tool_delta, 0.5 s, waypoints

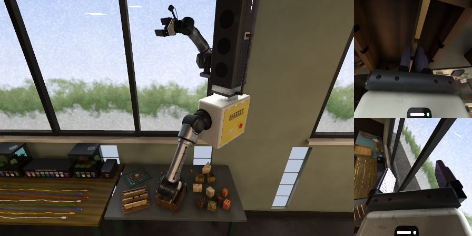R -101 -22 1198, -92 1 38, 30 -59 75, 94. L -22 1121 964, 0 100 0, 94 0 -35, 15. Base. Camera 1189, 0 44 90, 100 0 0

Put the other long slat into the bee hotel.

L470441433500500522500
